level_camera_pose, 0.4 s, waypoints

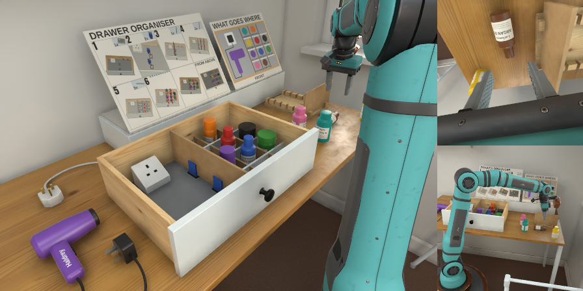R 400 373 935, 10 99 13, -75 0 66, 54. Base. Camera 500, -2 53 85, 100 4 0
R600593484510599513425500566054 B500500500

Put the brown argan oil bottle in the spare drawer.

R604605487511598513425500566054
